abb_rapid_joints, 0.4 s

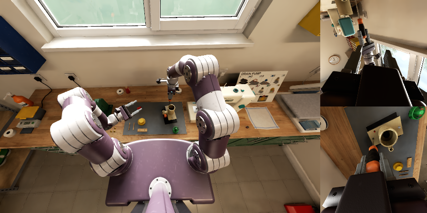R joints -14 29 27 83 0 41 108, 488 -85 252, 2 0 -100, -100 7 -2, 30. L joints 34 23 72 88 -87 -86 157, 394 145 263, 60 -80 -7, 76 54 35, 54. Torso joints 888. Base. Camera 10 0 889, 52 -1 -86, -2 -100 0
T_ROB_R: MoveAbsJ [-13.7,28.7,26.6,82.6,-0.5,40.8,107.9], vmax, fine, tool0;
T_ROB_R: g_MoveTo 29.9;
T_ROB_L: MoveAbsJ [33.9,22.8,71.5,88.3,-86.8,-86.1,156.9], vmax, fine, tool0;
T_ROB_L: g_MoveTo 54.2;
Set_torso [888.3];
Set_base [0.0,0.0,0.0];

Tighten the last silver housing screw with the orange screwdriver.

T_ROB_R: MoveAbsJ [-12.7,27.3,25.8,82.9,0.1,43.0,96.8], vmax, fine, tool0;
T_ROB_R: g_MoveTo 0.4;
T_ROB_L: MoveAbsJ [34.0,22.6,71.6,88.4,-86.9,-86.2,156.7], vmax, fine, tool0;
